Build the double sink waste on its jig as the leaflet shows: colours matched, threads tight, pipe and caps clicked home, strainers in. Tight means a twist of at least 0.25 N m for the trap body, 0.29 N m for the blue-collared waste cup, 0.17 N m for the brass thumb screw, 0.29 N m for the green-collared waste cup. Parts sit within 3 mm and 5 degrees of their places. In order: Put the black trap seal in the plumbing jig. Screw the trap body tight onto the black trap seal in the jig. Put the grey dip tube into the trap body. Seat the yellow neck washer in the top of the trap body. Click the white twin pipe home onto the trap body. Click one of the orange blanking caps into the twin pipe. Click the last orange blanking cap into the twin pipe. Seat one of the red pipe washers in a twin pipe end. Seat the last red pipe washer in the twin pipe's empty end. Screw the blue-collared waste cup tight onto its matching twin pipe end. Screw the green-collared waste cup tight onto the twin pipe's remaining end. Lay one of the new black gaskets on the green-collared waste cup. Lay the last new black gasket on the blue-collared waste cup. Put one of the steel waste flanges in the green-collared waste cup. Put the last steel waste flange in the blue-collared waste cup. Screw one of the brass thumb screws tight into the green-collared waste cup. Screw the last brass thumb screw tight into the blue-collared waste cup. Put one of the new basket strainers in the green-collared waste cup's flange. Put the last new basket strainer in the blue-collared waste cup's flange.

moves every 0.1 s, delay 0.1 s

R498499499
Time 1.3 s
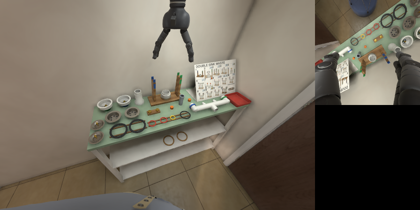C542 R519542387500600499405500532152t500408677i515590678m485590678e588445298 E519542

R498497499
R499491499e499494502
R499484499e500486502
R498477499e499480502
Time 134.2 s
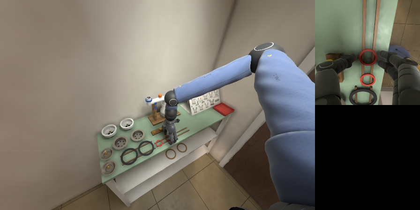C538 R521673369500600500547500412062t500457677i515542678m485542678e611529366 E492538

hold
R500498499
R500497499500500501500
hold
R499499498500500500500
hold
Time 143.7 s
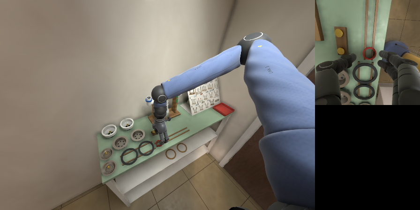C538 R503661359500600500548500412061t500457677i515541678m485541678e596522370 E492538

R497501496
hold
R499499499
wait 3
R500511499e501509502
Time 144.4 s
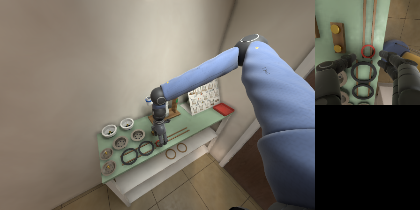C538 R503661358500600500548500412061t500457677i515541678m485541678e595522370 E492538

R501523499e500516504
R501525500e500519504
R500519500e501516503
R500511498e502511502
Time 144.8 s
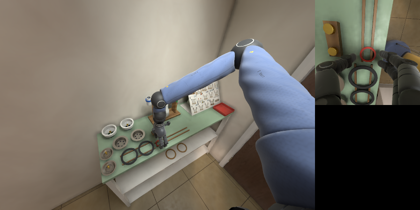C538 R503670359500600499548499412061t500457677i515541678m485541678e594528372 E492538

Re503504501
R499499499
hold
hold
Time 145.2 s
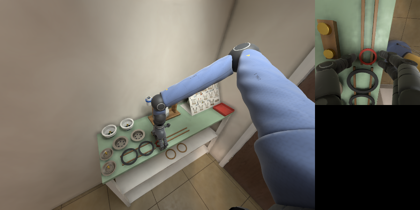C538 R503673358500600500548500412061t500457677i515541678m485541678e593530373 E492538

hold
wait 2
R499499499
R499501499500501500500
R499502499
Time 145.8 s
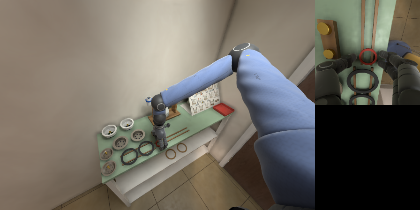C538 R503673358500600500547500412061t500457677i515541678m485541678e594530373 E492538

R500502499
R499499499
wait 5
R500498499
Rm500501499
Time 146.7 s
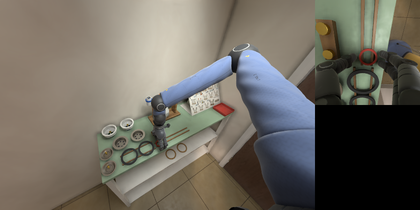C538 R503673358500600499547499412061t500457677i515541678m485541678e594530372 E492538

hold
R499498499
hold
Rm500500501
Rt500504500i500496500m500496501
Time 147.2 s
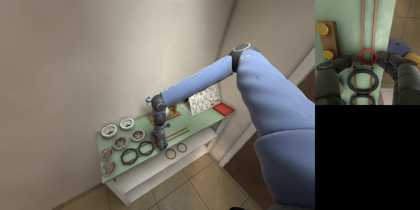C538 R503673358500600499547500412062t500457677i515541678m485542678e594530372 E492538

Rt500512500i500488500m500488501
Rt500512500i500488500m500488500
Rt500501500i500499500m500499500
Rt500500499i500501500m500500499
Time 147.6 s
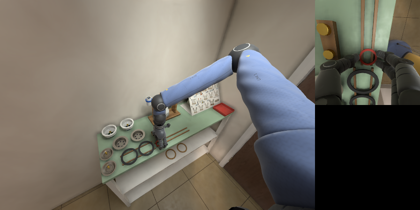C538 R503673358500600499547500412044t500466677i515532678m485533678e594530372 E492538

Rt500502499i500498499m500498499
Ri500497500
Rt500502500i500497500m500497500
Rt500499500i500499500m500501500
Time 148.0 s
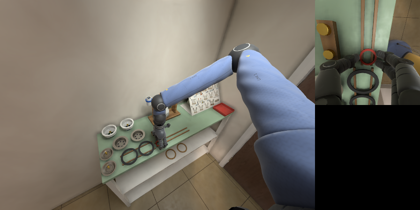C538 R503673358500600499547500412043t500467676i515532678m485532678e594530372 E492538

Rt500499500i500501500m500501500
Rt500501500i500499500m500500501
R499497499m500499500
R499489499
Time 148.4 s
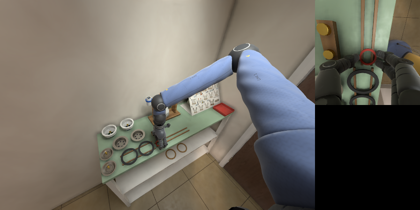C538 R503673358500600499547500412043t500467676i515532678m485533678e594530372 E492538

R499478499
R499464503
R498452507e511467489
R496443514e510462487
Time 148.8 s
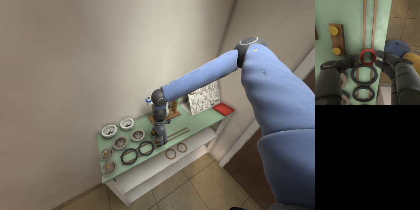C538 R503658360500600500547500412042t500467676i515532678m485532678e597520369 E492538

R495439519e510460485
R494438524500500500500e508461484
R493439528e506464484
R492440531
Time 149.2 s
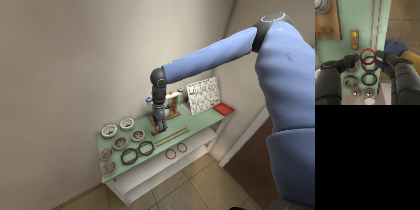C538 R501633371499600500547501412042t500467676i515532678m485532678e600503362 E492538

R492444532500499499500
R490450533
R489456533e489478493
R489463534e486481495
